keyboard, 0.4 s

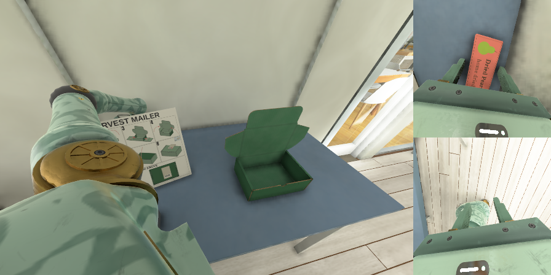R 381 390 -115, 12 99 10, 58 1 -82, 50. L -390 497 607, -27 96 4, -13 -7 99, 75. Base. Head 54 39. Camera 523, 0 63 78, 100 0 0

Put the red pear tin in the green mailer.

L> f9 x37
